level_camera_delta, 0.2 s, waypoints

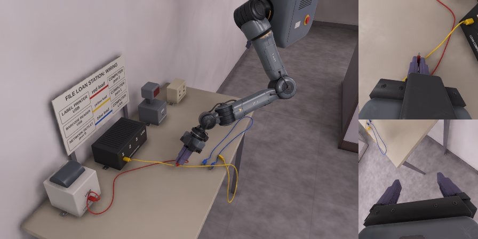R 468 701 1790, -38 78 -49, -50 27 82, 94. L 2 873 930, -55 74 -40, -60 -2 80, 8. Base. Camera 1708, 0 58 82, 100 0 0

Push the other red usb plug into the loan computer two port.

R500500500 L487499503487513502492 B500500500
